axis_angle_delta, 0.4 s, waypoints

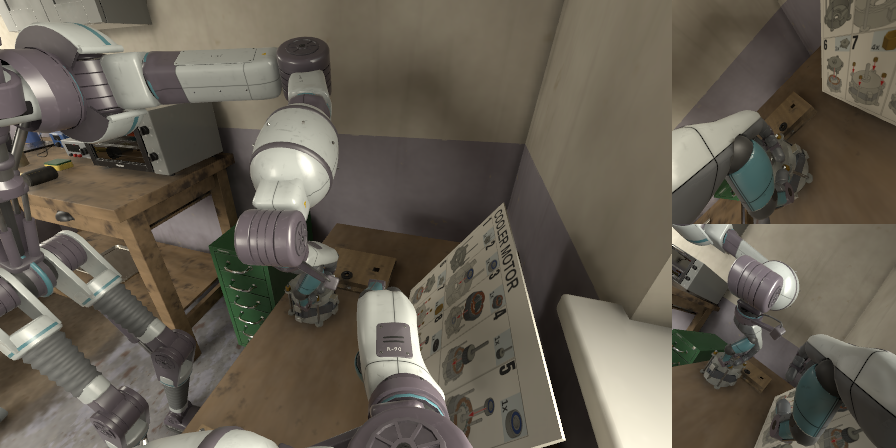R 771 -63 169, -9 56 -82, -14 81 57, 19, tips 24 31 133, 25 86 135, 8 54 93. L 613 79 80, -17 3 -98, -16 -99 0, 3, tips 24 -41 133, 27 -75 135, 9 -54 92. Base. Camera 811 -359 535, -27 82 -51, 96 28 -4

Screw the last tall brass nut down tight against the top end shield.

right position: 0.0 0.0 -0.1; thumb: 0.0 -0.1 0.0; index: 0.0 0.0 0.0; middle: 0.0 0.1 0.0
left position: -0.1 -0.1 -0.1; rotation: 0.06 -0.37 0.93 0.2; gripper: 0.1; thumb: 0.0 -0.6 0.0; index: 0.0 0.7 0.0; middle: 0.0 0.0 0.0
base: 0.0 0.0 0.0
